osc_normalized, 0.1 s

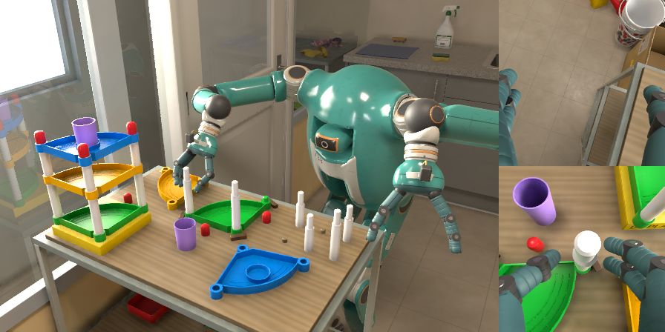R 627 -98 128, 60 16 -78, 31 -95 5, 45, tips 0 -31 146, 12 31 147, -12 30 147. L 538 539 240, 46 33 -82, 57 -82 0, 126, tips 0 75 145, 12 -74 147, -12 -74 147. Base. Camera 1225 903 759, -57 -69 -45, -77 64 -2

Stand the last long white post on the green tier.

[-0.013, -0.004, 0.032, 0.000, 0.000, 0.000, 0.23, 0.000, 0.000, 0.000, 0.000, 0.000, 0.000, 0.000, 0.000, 0.000, 0.000, 0.000, 0.000, 0.000, 0.000, 0.000, -1.00, 0.000, 0.000, 0.000, 0.000, 0.000, 0.000, 0.000, 0.000, 0.000, 0.000, 0.000, 0.000]
